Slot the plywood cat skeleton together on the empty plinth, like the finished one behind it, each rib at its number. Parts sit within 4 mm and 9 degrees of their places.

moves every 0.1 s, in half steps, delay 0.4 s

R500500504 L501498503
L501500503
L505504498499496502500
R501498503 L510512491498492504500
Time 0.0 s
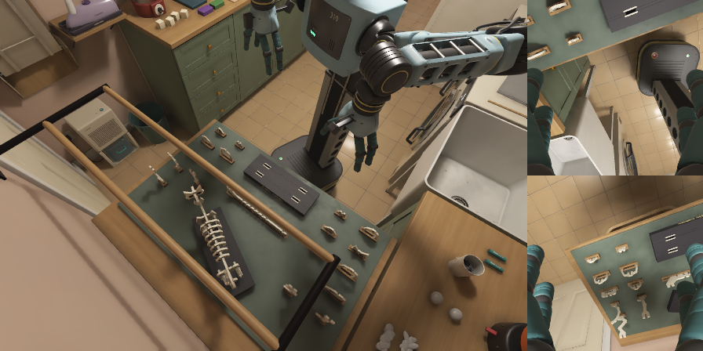C561 R501606411500600500551500414112t519434631i519566631m481566631r481434631e489564486 L554620341500600500448500586112t519566631i519434631m481434631r481566631e627571366

L517524486497484507500e522532494
L520538478496480509500e530548491
L517552477494476513500e533564488
L507566479495474515500e531576485
L488576488495476517500e522588479
L463582499493480521500e511596474
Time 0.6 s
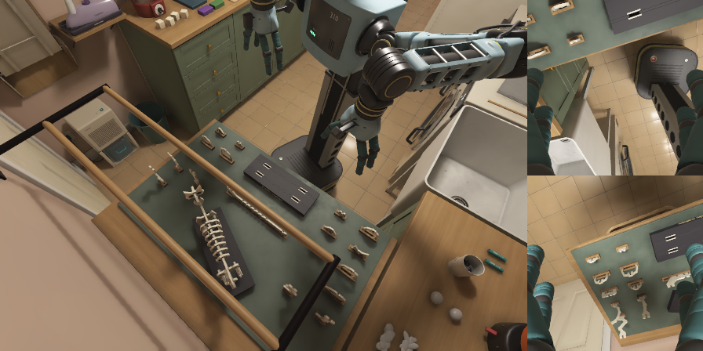C561 R501606411500600500551500414112t519434631i519566631m481566631r481434631e489564486 L556624338497600499443499582112t519566631i519434631m481434631r481566631e630574365

R500500504 L437582514492486523500e493604466
L411574529490492524500e473598462
L386560546485500524500e453586458
L371542561481506524500e435570459
Re502500494 L362524571477512527500e424550460
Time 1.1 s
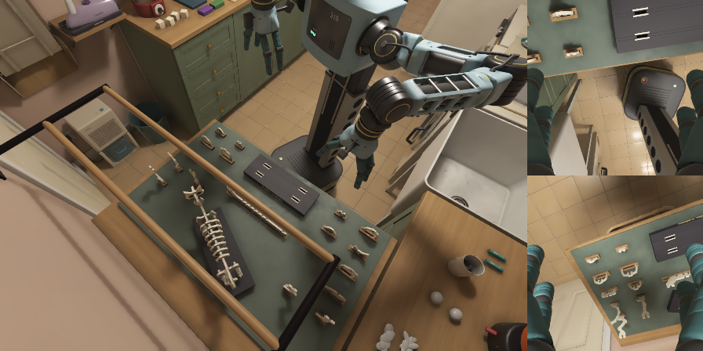C561 R501606411500600500551500414112t519434631i519566631m481566631r481434631e489564486 L553638335486599495431494572112t519566631i519434631m481434631r481566631e634591361

L365506579475516528500e420532463
Re503498499 L373490580471520527500e418510469
Re503500499 L385480579469522526500e418492473
L406476570471520522500e429480482
L426476559472518518500e445472487
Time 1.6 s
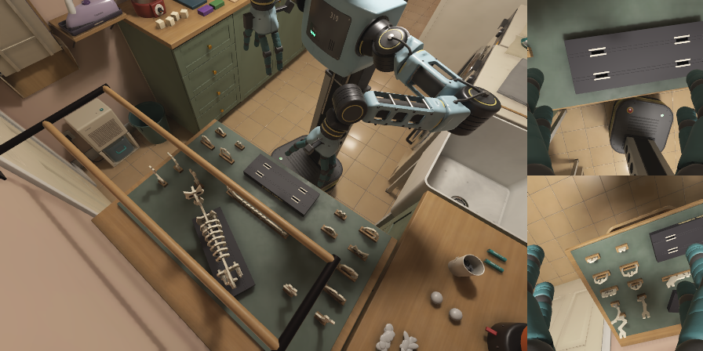C561 R501606411500600500551500414112t519434631i519566631m481566631r481434631e489564486 L530647345470594485434491575112t519566631i519434631m481434631r481566631e623604354

L446478549478514515500e454474491
L463482534484510513500e469478495
L480488522491506507500
L491494511494504504500
L497496507
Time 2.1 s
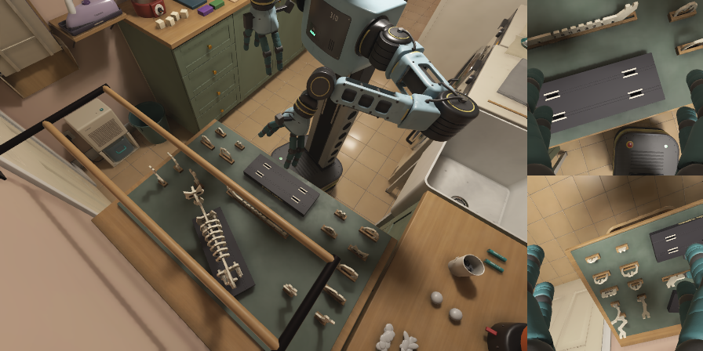C561 R501606411500600500551500414112t519434631i519566631m481566631r481434631e490563486 L512644356456586473445497583112t519566631i519434631m481434631r481566631e611603350

hold
hold
hold
hold
hold
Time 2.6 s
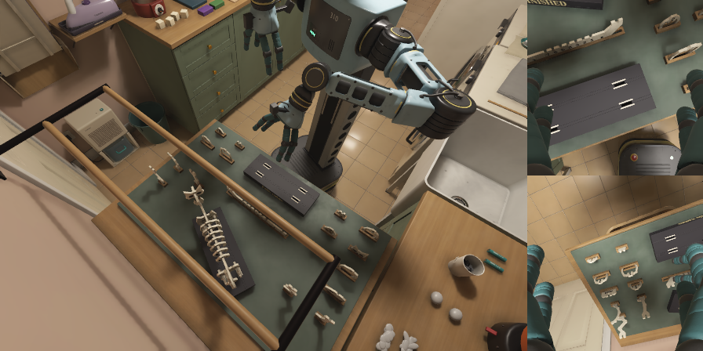C561 R501606411500600500551500414112t519434631i519566631m481566631r481434631e490564486 L508642360451582470448500585112t519566631i519434631m481434631r481566631e606600349

L502498505
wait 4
R497498503499500502500
R487500499494500508500
R473500492488500517500
R454500484481498529500
R433494478474496539500
R415486470468492554500
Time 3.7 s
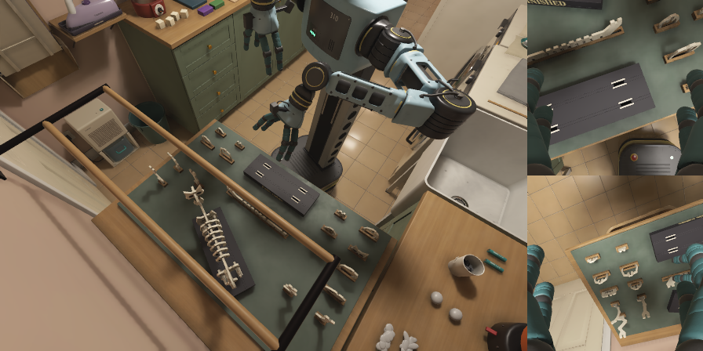C561 R501606411500600500551500414112t519434631i519566631m481566631r481434631e490564486 L508642360451582470448500585112t519566631i519434631m481434631r481566631e606600349

R400472465461488564500e500476535
R389454460456480577500e502470545
R386432457452470586500e505466553
R395410456452456595500e505466559
R414392456456444601500e504468565
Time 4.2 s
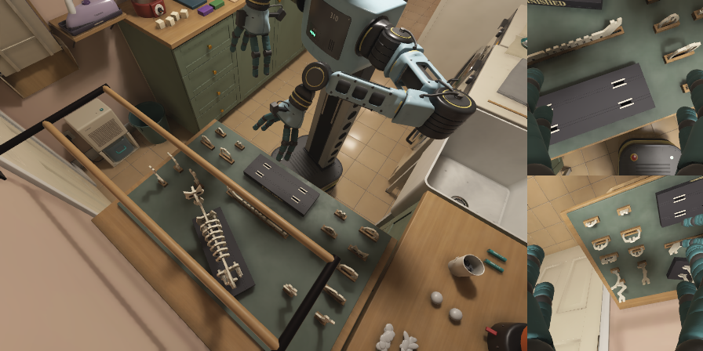C561 R487605406474595483554500416112t519434631i519566631m481566631r481434631e489561490 L508642360451582470448500585112t519566631i519434631m481434631r481566631e606600349

R445382456459430604500e502472571
R481382459465418605500e496480575
R522394464472408604500e489492576
R564414473480398600500e482502577
R601444489489392600500e476514579
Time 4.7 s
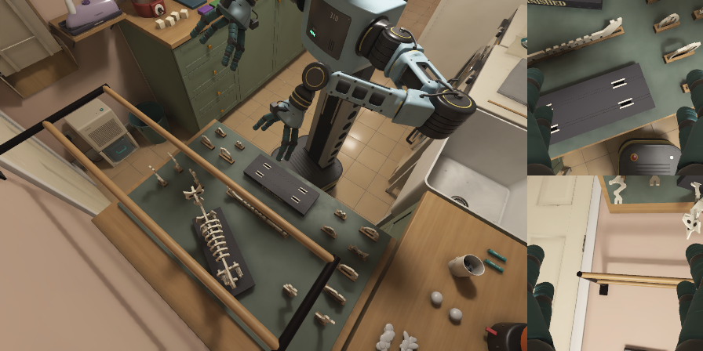C561 R468591397439562451569512429112t519434631i519566631m481566631r481434631e490556499 L508642360451582470448500585112t519566631i519434631m481434631r481566631e606600349

R626478511499388598500e470524579
R636516533506388596500e460540576
R629546554512392593500e450558574
R608578573518400589500 L501498503
R576604590524410589500e443588571
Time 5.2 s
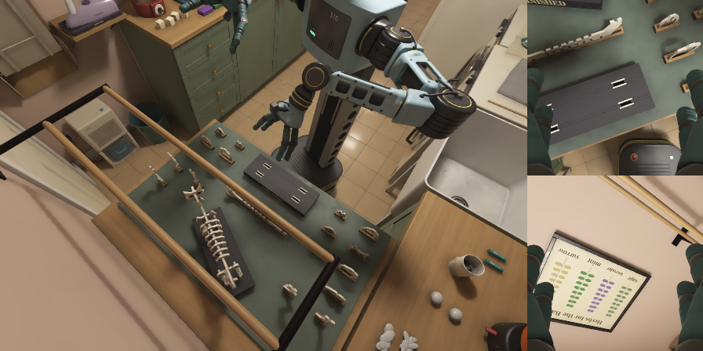C561 R477571389465511407576561479112t519434631i519566631m481566631r481434631e488554516 L508642360451582470448500585112t519566631i519434631m481434631r481566631e606600349

R542630603530422592500e450592570
R505652613537434595500e458594571
R468670619544450595500e468594569
R433676624550464596500e479588569
R400674624553478593500e487584564
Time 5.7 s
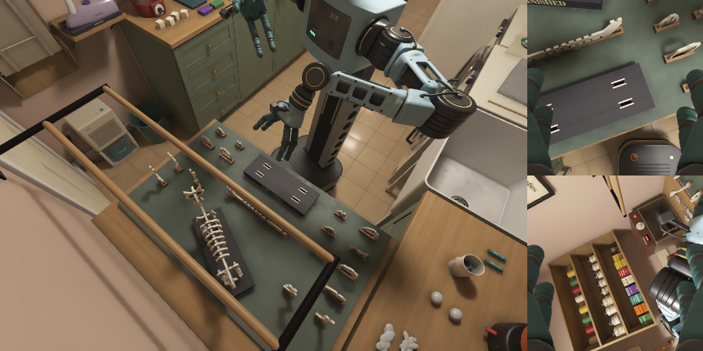C561 R498585401522519404526593524112t519434631i519566631m481566631r481434631e479566530 L508642360451582470448500585112t519566631i519434631m481434631r481566631e607600349

R377662627556490592500e497574562
R360644631558502588500e505566559
R353624632558510582500e509558554
R351600631554518576500e513550549
R359578628551522568500e515542541
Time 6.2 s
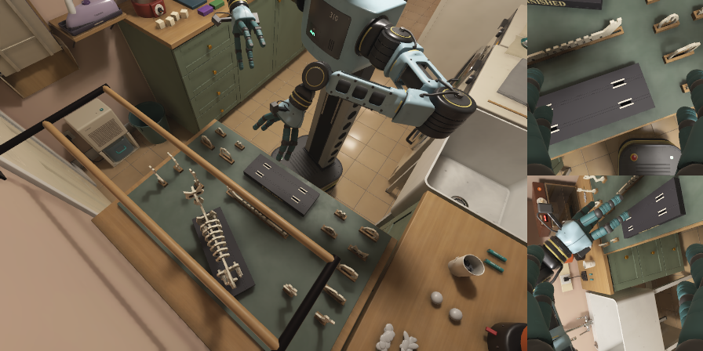C561 R489615422523556420467581548112t519434631i519566631m481566631r481434631e475580541 L508641360451582470448500585112t519566631i519434631m481434631r481566631e607600349

R370556622547526562500e516536539
R390540613542526553500e515530535
R408524602535524546500e515524526
R426514584530522537500e510522522
R447508566523518527500e508516517
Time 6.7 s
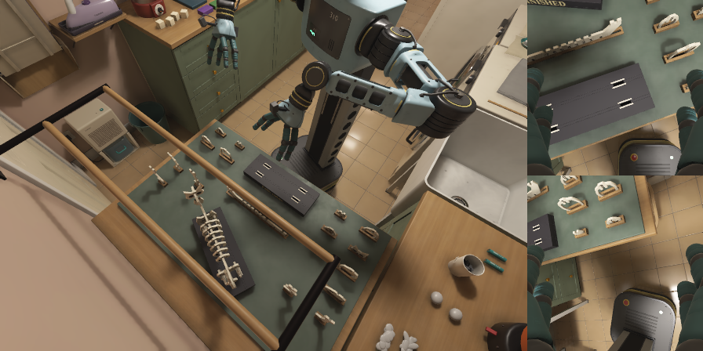C561 R459638449478583448440531574112t519434631i519566631m481566631r481434631e477593554 L508641360451582470448500585112t519566631i519434631m481434631r481566631e607600349

R465504546516512518500e505506509
Re502504505
hold
R498500506501502503500
R501498503
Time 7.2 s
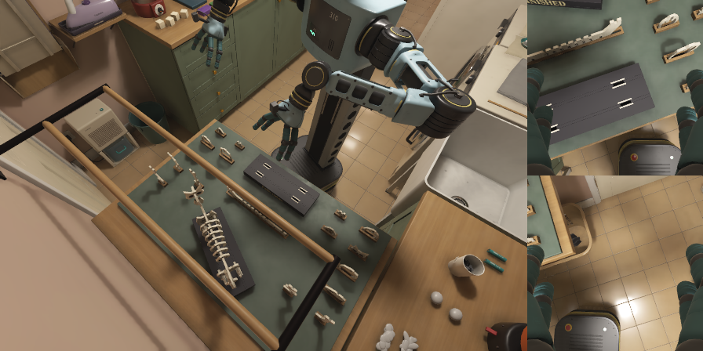C561 R444642465453583468447503585112t519434631i519566631m481566631r481434631e480597559 L508641360451582470448500585112t519566631i519434631m481434631r481566631e607600349

hold
hold
hold
hold
hold
R504498502
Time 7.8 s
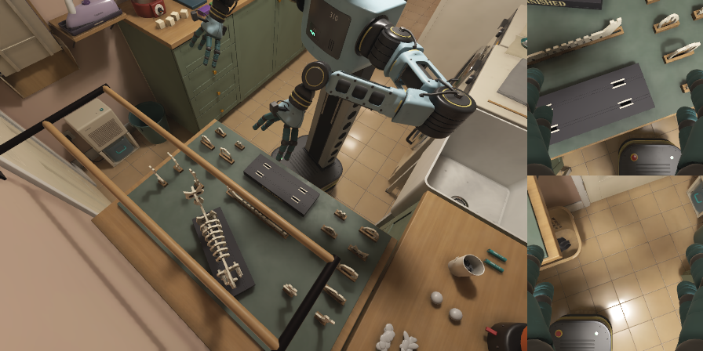C561 R443642467451582470448500585112t519434631i519566631m481566631r481434631e480598559 L508641360451582470448500585112t519566631i519434631m481434631r481566631e607600349

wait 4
B504506507
B511516521
B519530538
R504500486 B526541551
B530549561
B533553565
B532552565
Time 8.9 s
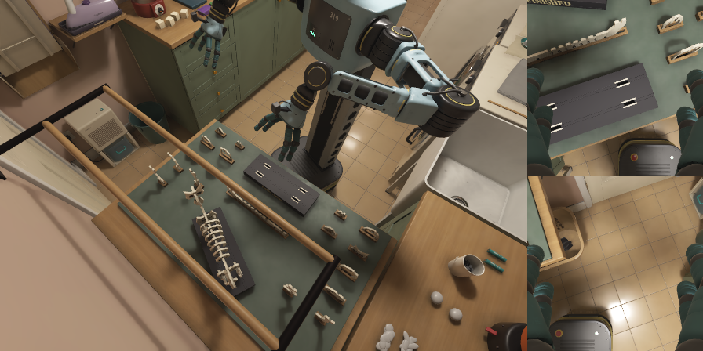C561 R443641462452582468446501584112t519434631i519566631m481566631r481434631e478598554 L510641357452582468446501584112t519566631i519434631m481434631r481566631e609600347

B530548560
B524540551
B518530538
B510516521
hold
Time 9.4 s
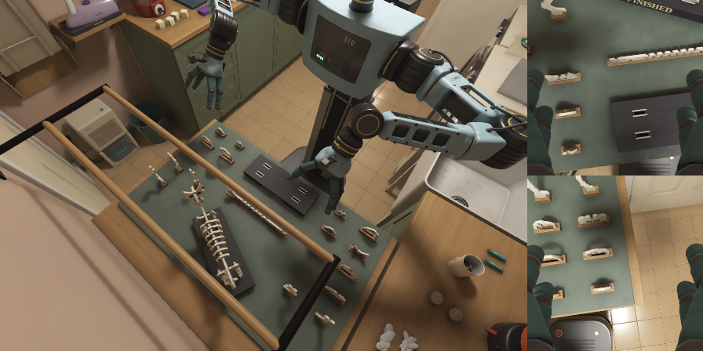C561 R452642397460582459428500570112t519434631i519566631m481566631r481434631e464598492 L542642310460582459428500570112t519566631i519434631m481434631r481566631e643600324

hold
hold
hold
hold
hold
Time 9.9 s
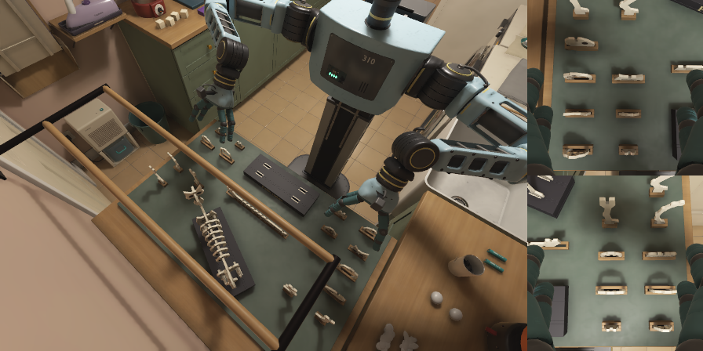C561 R460641374464582455422500563112t519434631i519566631m481566631r481434631e463598475 L558642296464582455422500563112t519566631i519434631m481434631r481566631e653599320

hold
hold
hold
hold
hold
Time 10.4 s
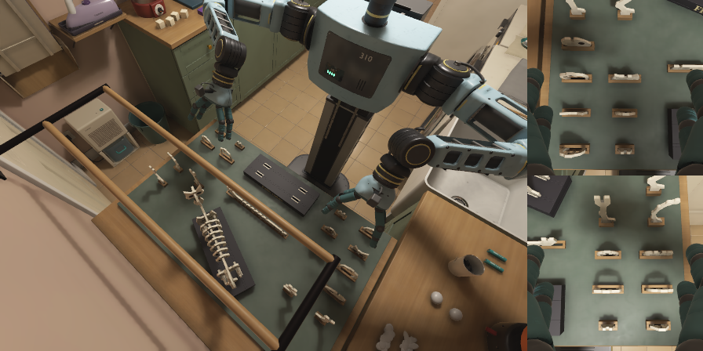C561 R460642374464582455422500563112t519434631i519566631m481566631r481434631e463598474 L557642296464582455422500563112t519566631i519434631m481434631r481566631e653600320

hold
R492504483496500505500t500512500i500488500m500488500r500512500 L496502483497500503500t500488500i500512500m500512500r500488500
R480510465490500509500 L491506461493500506500
R462522433480500515500t500511500i500489500m500489500r500511500 L480512426490500509500t500489500i500511500m500511500r500489500
R449530406473500521500t500511499i500490499m500490499r500510499 L471518396485500513500t500489499i500511499m500511499r500489499
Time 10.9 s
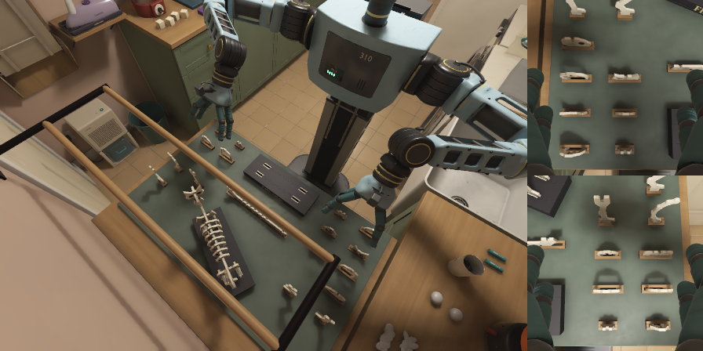C561 R460642375464582455422500563112t519434631i519566631m481566631r481434631e463598474 L557641297464582455422500563112t519566631i519434631m481434631r481566631e653600320

R438536386469500526500t500511500i500489500m500489500r500511500 L466522374483500514500t500489500i500511500m500511500r500489500
R435540378466500527500t500511500i500489500m500489500r500511500 L462524361479500517500t500489500i500511500m500511500r500489500
R442546392470498524500t500512500i500489500m500488500r500511500e490528422 L462524357477500518500t500488500i500512500m500512500r500488500
R456548415474498519500t500512500i500489500m500489500r500511500e495528432 L462524357477500518500t500488500i500511500m500511500r500489500
R475546448483498514500t500512500i500489500m500489500r500511500e496522455 L462524357477500518500t500488500i500511500m500511500r500489500
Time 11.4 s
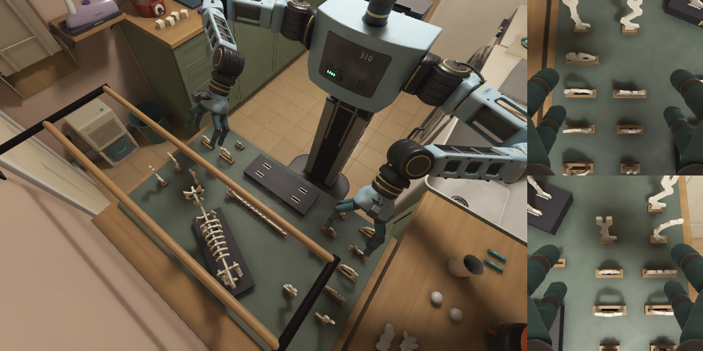C561 R453645364458575448422500563083t519452631i519550631m481550631r481450631e461599466 L553643285461578451422500563083t519549631i519450631m481450631r481550631e651601318

R488540473t500505500i500488500m500488500r500512500 L464524362477500518500t500495500i500512500m500512500r500488500
R497528492t500505500i500495500m500495500r500505500 L469530382478500515500t500495500i500505500m500505500r500495500e441516481
R498514499i500494500m500494500r500506500 L476536409484500513500i500505500m500505500r500495500
Rt500504499i500495499m500496499r500505499 L485538443488500508500t500496499i500504499m500504499r500496499
Rt500507498i500489497m500489497r500511497 L493534471t500493499i500511498m500511498r500489498
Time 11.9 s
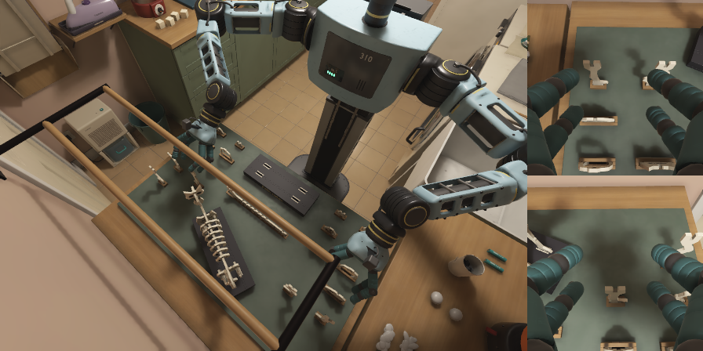C561 R444653346449559437422500563049t519470631i519534631m481534631r481466631e460604454 L545648257453566442422499563048t519531631i519466631m481466631r481534631e642604315

Rt500501500i500499500m500499500r500501500 L498522490t500497499i500504499m500504499r500496499
Rt500498501 L501512498t500501500i500499500m500499500r500501500
Rt500497501 Lt500503501
Li500497501m500497501r500503501
hold
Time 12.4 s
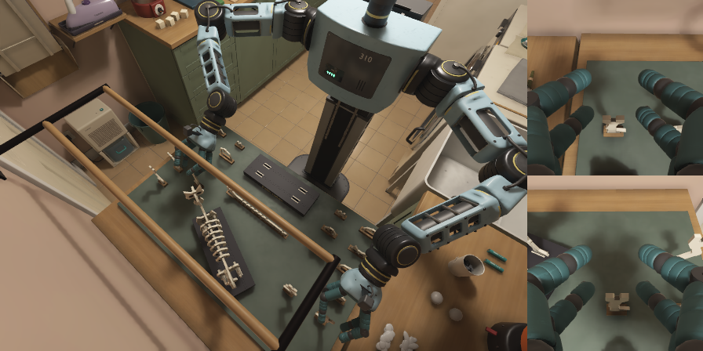C561 R443656345449558437422500563031t519476630i519523630m481523630r481477630e460605454 L541655242449558437422500563031t519524630i519476630m481476630r481524630e636607313

hold
L503510503
L503522503
L503528503
L501526503
L501518503
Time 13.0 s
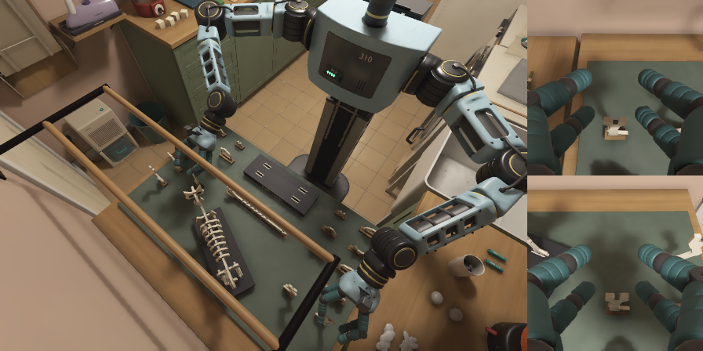C561 R443656345449558436422500563037t519474631i519526631m481526631r481474631e460605454 L541656242449557436422500563037t519526631i519473631m481473631r481527631e636608313

hold
hold
hold
hold
Lt500494500i500510500m500510500r500490500
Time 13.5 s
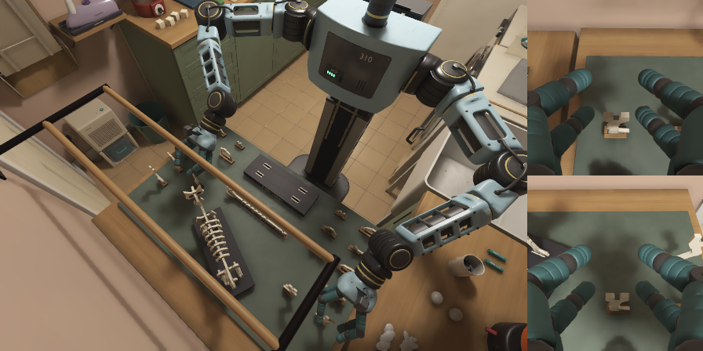C561 R443656345449558436422500563037t519474631i519526631m481526631r481474631e460605454 L541661242449557436422500563037t519526631i519473631m481473631r481527631e635610313

L501500503
Lt500494500i500505500m500505500r500495500
Lt500494500i500504500m500504500r500496500
Lt500497499i500505498m500505498r500495498
Lt500495497i500510496m500511496r500489496
Lt500493496i500514494m500516493r500484493
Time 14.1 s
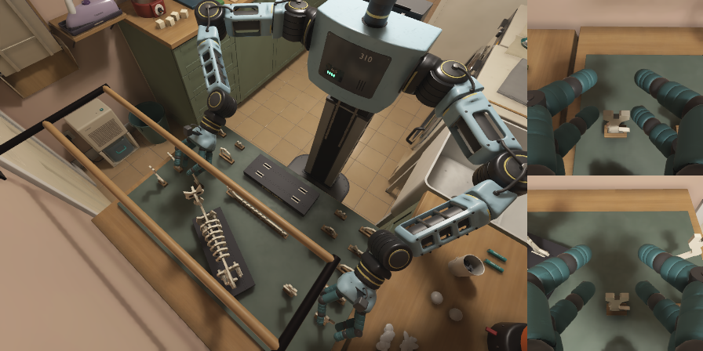C561 R443656345449558436422500563037t519474631i519526631m481526631r481474631e460605454 L542661242449557436422500563024t519521631i519481631m481480631r481520631e635610313

L501496503m500516494r500484494
L501482503
L499466506t500499500i500502499
L493450521503500499500
L485446544503500497500
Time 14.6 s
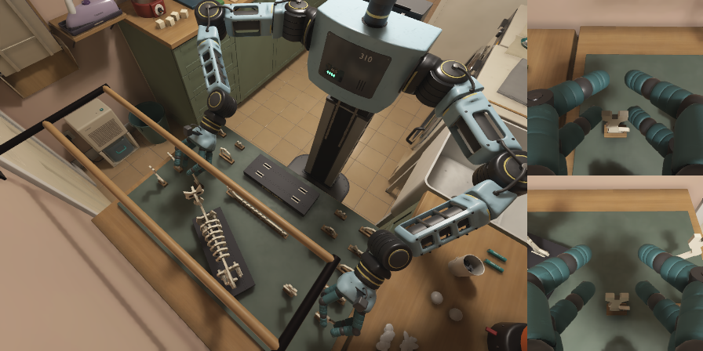C561 R443656346449558436422500563037t519474631i519526631m481526631r481474631e460605454 L542661242449557436422500563004t519512628i519492627m481482631r481518631e635610313

L472458579507500494500
L458474611510500491500
L448486634513500490500
L443492645513500490500e466488492
L442494649513500490500e454486491
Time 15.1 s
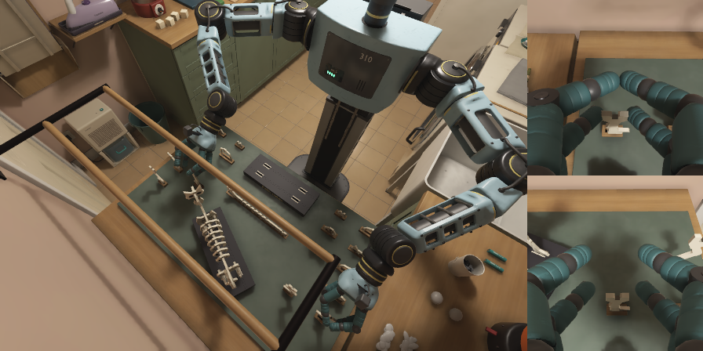C561 R443656345449558436422500563037t519474631i519526631m481526631r481474631e460605454 L540655246449559437422500563000t519511628i519496626m481482631r481518631e636607313

L443496652514500489500
L443496652514500489500
L443498652514500489500
L443498652514502489500
L443498652514502489500
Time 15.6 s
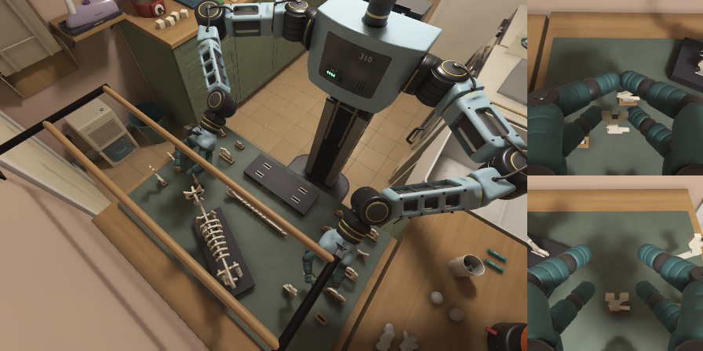C561 R443656346449558437422500563037t519474631i519526631m481526631r481474631e460605454 L532652268452565441422500563000t519511628i519496626m481482631r481518631e633605312

L443496652514502489500
L443496650514500489500e390490513
L443496650514500489500e386490522
L444496648514500489500e385492528
L446496649513500490500e383494538
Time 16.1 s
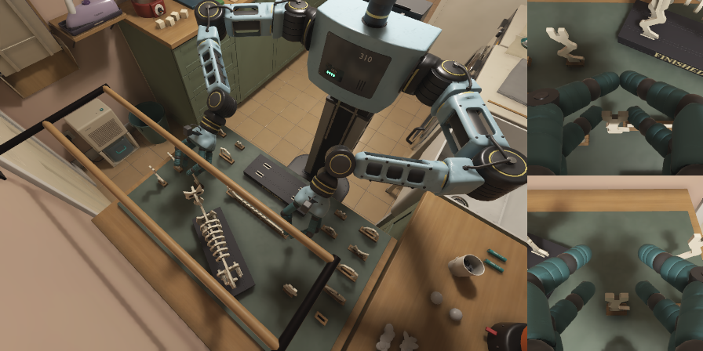C561 R443656346449558437422500563037t519474631i519526631m481526631r481474631e460605454 L520652296458574447422500563000t519511628i519496626m481482631r481518631e619604311

L448496645513500490500
L451498638513500490500
L454498626512500492500
L462502608511500494500
L468508589509502495500
